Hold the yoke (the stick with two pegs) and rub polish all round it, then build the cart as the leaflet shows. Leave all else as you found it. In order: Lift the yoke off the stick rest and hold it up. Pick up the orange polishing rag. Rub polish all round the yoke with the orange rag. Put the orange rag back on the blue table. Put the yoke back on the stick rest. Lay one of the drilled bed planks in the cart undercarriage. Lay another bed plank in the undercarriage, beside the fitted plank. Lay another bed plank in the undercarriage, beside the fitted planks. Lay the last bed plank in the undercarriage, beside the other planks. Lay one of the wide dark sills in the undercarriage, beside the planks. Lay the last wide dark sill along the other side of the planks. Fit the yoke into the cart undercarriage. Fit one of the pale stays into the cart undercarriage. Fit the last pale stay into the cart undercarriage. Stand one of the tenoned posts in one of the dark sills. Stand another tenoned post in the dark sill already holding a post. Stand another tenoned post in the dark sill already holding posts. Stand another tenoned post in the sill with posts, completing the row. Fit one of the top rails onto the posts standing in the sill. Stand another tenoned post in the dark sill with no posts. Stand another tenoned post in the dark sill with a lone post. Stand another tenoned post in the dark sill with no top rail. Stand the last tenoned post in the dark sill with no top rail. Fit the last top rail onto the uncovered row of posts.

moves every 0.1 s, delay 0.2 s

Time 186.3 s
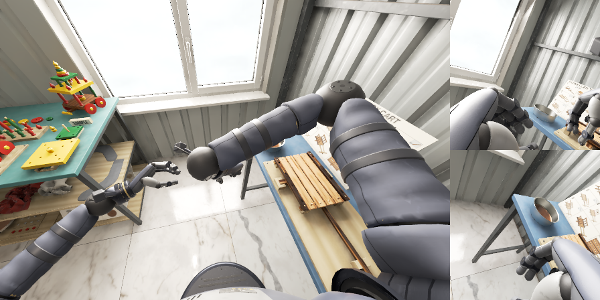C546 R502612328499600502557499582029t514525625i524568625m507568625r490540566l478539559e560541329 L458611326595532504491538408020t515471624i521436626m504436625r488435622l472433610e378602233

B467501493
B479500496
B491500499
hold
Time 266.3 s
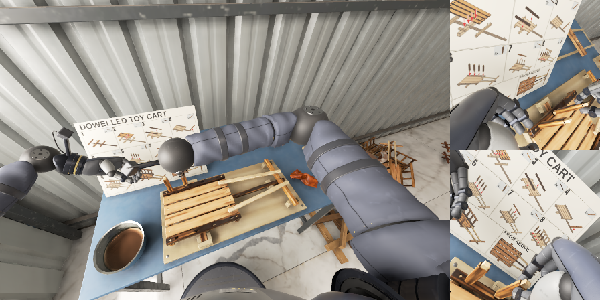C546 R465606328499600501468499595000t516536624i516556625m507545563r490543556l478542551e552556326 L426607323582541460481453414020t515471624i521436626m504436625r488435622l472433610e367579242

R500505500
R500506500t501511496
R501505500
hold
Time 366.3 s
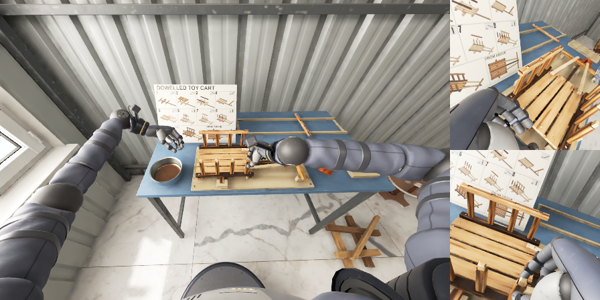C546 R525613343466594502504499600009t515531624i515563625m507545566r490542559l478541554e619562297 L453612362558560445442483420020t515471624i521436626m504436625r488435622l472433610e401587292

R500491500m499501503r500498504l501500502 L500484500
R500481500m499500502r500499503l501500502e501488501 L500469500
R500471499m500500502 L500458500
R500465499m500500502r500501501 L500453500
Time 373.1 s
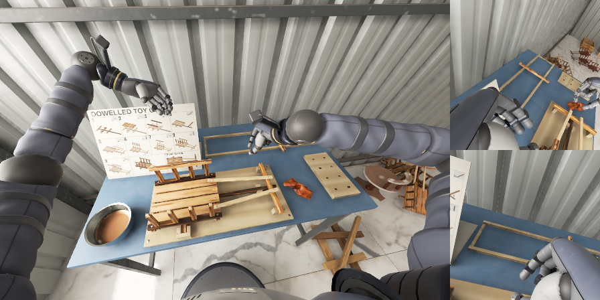C546 R525594344466594502503499600010t515529624i516564625m506544574r490540566l479539560e621554295 L452567362559560446443483420020t515471624i521436626m504436625r488435622l472433610e400567300

L501499500 B503499540
B503499533
L502500500 B502499524
R502500499 B502499515
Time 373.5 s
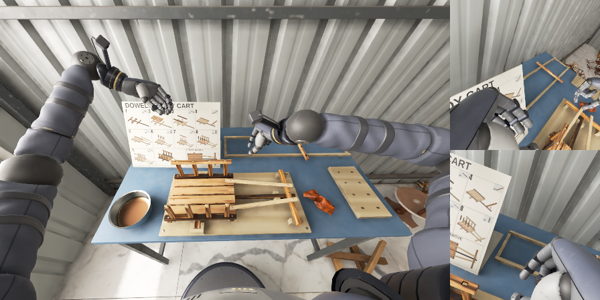C546 R525594344466594502503499600010t515529624i516564625m506544574r490540566l479539560e620554296 L452567362559560446443483420020t515471624i521436626m504436625r488435622l472433610e399567299

R502500499500501500500 L502500500 B501499506
L502499500500501500500
hold
hold
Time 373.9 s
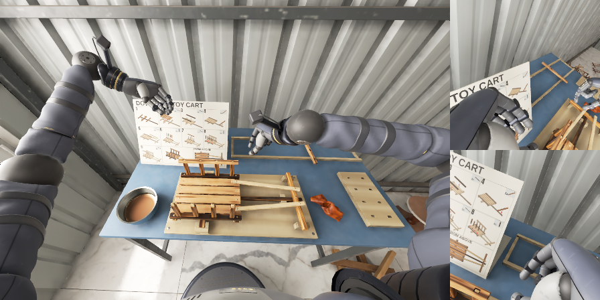C546 R525594343466594502504499600010t515529624i516564625m506544574r490540566l479539560e620554297 L453567362558560445443483420020t515471624i521436626m504436625r488435622l472433610e399567298

hold
B500500500
Rt500497501i500504501m500500503
Rt500486502i500514502m499501516
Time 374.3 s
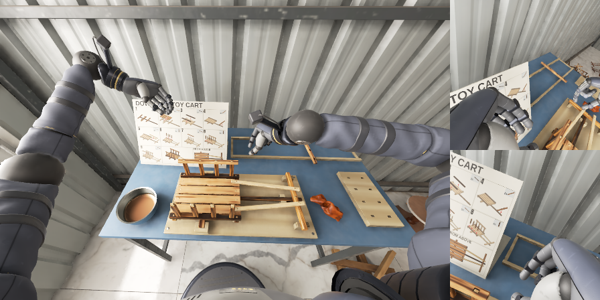C546 R525594343466594502504499600010t515529624i516565625m506544574r490540566l479539560e620554297 L453567362558560445442483420020t515471624i521436626m504436625r488435622l472433610e399567298

Rt500473502i503529502m498519539
Rt500467499i506532499m499550545
Rt500473497i504522497m499554531
Ri505512497m502536511
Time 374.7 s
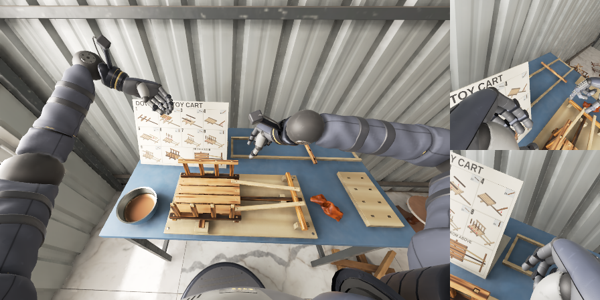C546 R525594343466594502504499600061t515503626i518594627m504564616r490540566l479539560e620554297 L453567362558560445443483420020t515471624i521436626m504436625r488435622l472433610e399567298

Rm502519500
hold
hold
R515503509499506499500t500506501i500498501m500498500 L501501492506502499500
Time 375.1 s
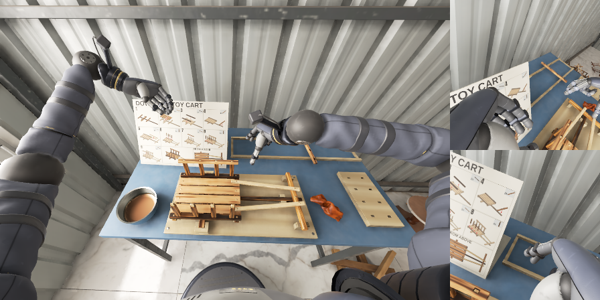C546 R525594343466594502504499600096t515488623i523605624m506606625r490540566l479539560e620554297 L453567362558560445443483420020t515471624i521436626m504436625r488435622l472433610e399567298

R531506517498512498500t500515501i500489501m500488500 L501502484512505498500
R537508520497516497500t500515501i500489501m500488500 L501502481515506498500
R538509521497518497500t500512500i500489500m500488500 L501502481517506497500
R537511521497518497500t500512500i500490500m500488500 L501504483517507497500
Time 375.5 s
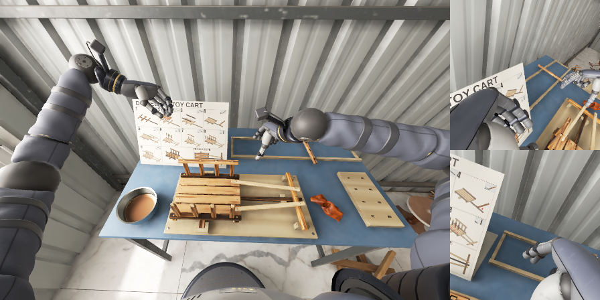C546 R538597351469595505523502597076t515503625i523594626m506594625r490540566l479539560e622554294 L453568356556568453437499422020t515471624i521436626m504436625r488435622l472433610e395572294

R535512520496518497500t500513500i500490500m500488500 L501504484517507497500
R533513519496518497500t500513500i500490500m500488500e500500500 L501504484517507497500
R532512518497518497500t500510500i500490500m500488500e498499502 L500504484517507497500
R532511518497518496500t500509500i500489500m500488500e497499504 L501504484517507497500
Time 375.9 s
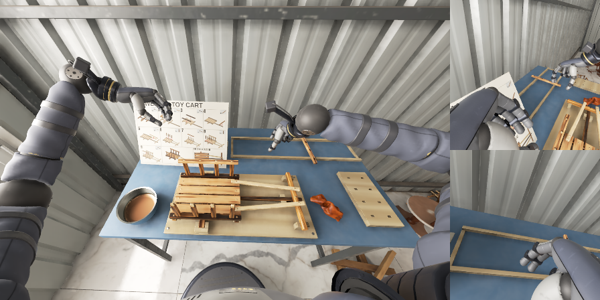C546 R554602359475596507548506587047t515518625i523581626m506579625r490540566l479539560e624555292 L453570350555576466430521432020t515471624i521436626m504436625r488435622l472433610e390579287

R532512518497519496500t500507500i500488500m500490500 L500504484517507497500
R531512518497519496500t500502499i500497499m500498499l500500499 L500505485517507497500
R530513518497518497500t500501500i500496500m500497500 L501504485517507497500
R530513518497518497500t500502500i500497500 L501505484517507497500
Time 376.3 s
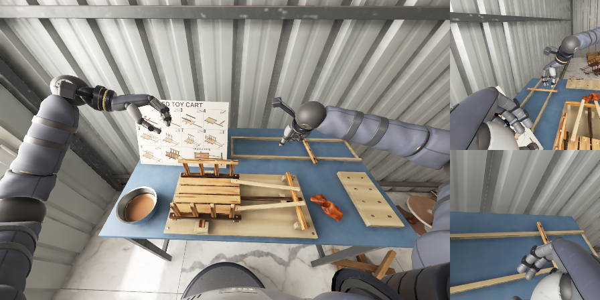C546 R568607367482598508571507570029t515525624i523570625m506569625r490540566l478539560e622555294 L454572343556581481425540448020t515471624i521436626m504436625r488435622l472433610e387585280

R531513518497518497500t501507498i500494499m500496499r500500498l501501499 L501505484517507497500
R531513518496518496500t500502500i500498500m500499500r500500501l501500500 L500505485516507497500
R531514518496518496500t500499500r500500501 L500505485516507497500e497511484
R531515518497518497500m500501501l500500501 L500505485517507497500
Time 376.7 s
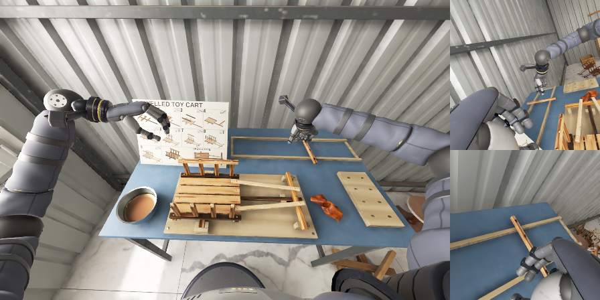C546 R580612374488599507586507551021t516530623i523566625m506566625r490540565l479539559e619558298 L454573338558581495423553466020t515471624i521436626m504436625r488435622l472433610e385592273

R532515519497518497500 L500505485517507497500
R532516519497518496500e483504516 L501505484517507497500
R533517520497518496500e480505517 L501505484517507497500
R533518520497518497500e477506518 L500506484517507497500
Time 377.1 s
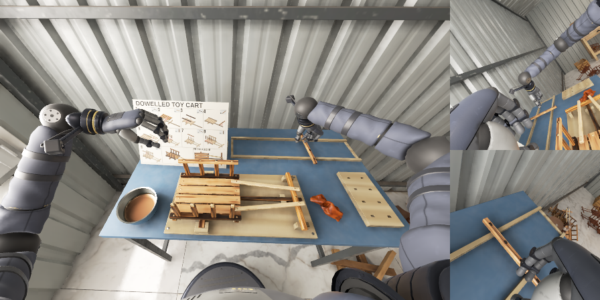C546 R594620382494600504597505525025t515527624i523567626m506567625r490540566l479539560e612560304 L454576332562578510423563489020t515471624i521436626m504436625r488435622l472433610e385598266

R532520519497517497500 L500506483517507497500
R527520516498514497500 L500506483516507497500
R519518512499510497500 L500505483516506497500
R510511506500505498500 L501504484513505498500
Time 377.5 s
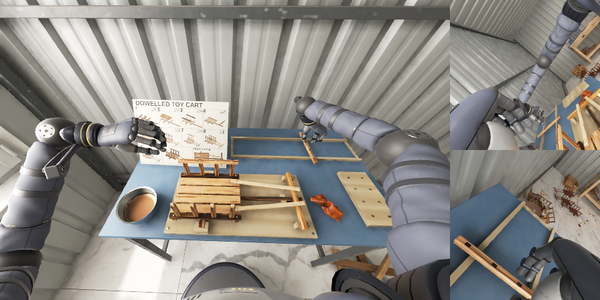C546 R609629391499600500600501498025t515527624i523567626m506567625r490540566l479539560e601564312 L454578324568569524427566517020t515471624i521436626m504436625r488435622l472433610e387604259

L501503486509504499500
L500501492505503499500
L500500497
hold
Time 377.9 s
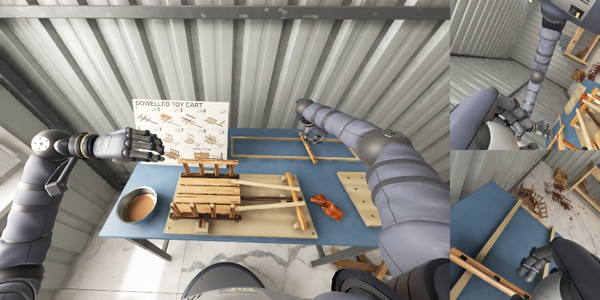C546 R611631392500600500600500495025t515527624i523567626m506567625r490540566l479539560e597565315 L455579320571565529429565528020t515471624i521436626m504436625r488435622l472433610e388608255

hold
R501510500
R501520499
R501521500
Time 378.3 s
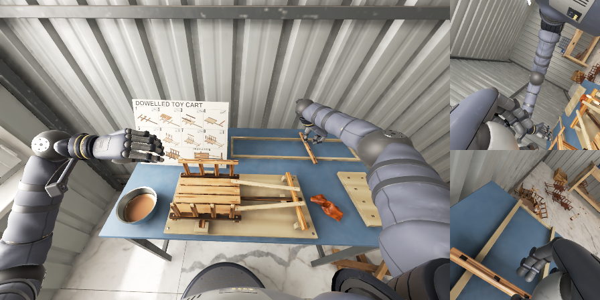C546 R611634392500600500600500495025t515527624i523567626m506567625r490540566l479539560e597566315 L455579320571565529429565528020t515471624i521436626m504436625r488435622l472433610e388608255

R500517500
R499509500
hold
hold
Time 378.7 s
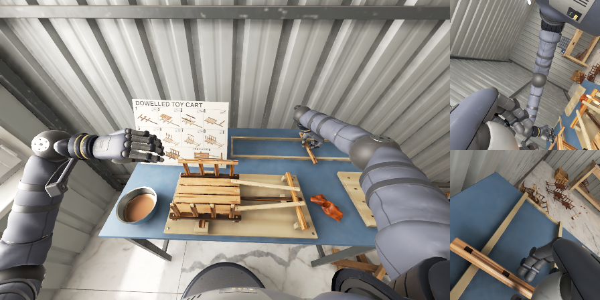C546 R611640392500600500600500496025t515527624i523567626m506567625r490540566l479539560e595570315 L455579320571565529429565528020t515471624i521436626m504436625r488435622l472433610e388608255

R500500500t500503501i500495500m500495500
Rt500504501i500494500
Rt500505500i500494500m500494500
Rt500506500i500494500m500494500 L500500500
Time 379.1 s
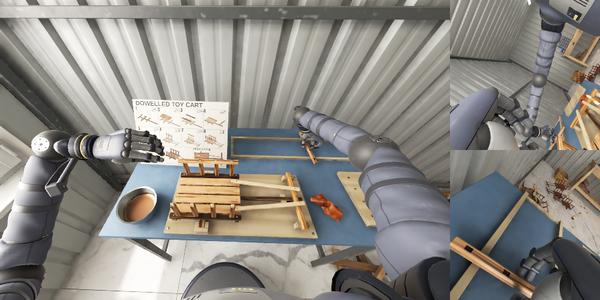C546 R611640392500600500600500496017t515530625i523562626m506562626r490540566l479539560e594570315 L455579320571565529429565528020t515471624i521436626m504436625r488435622l472433610e388608255

Rt500506500i500494500m500494500
Rt500501499i500498499m500499499
Rt500506498i500497498m500498498r500500499l500500499
Rt501511496i499495498m500496497r500500497l500500497
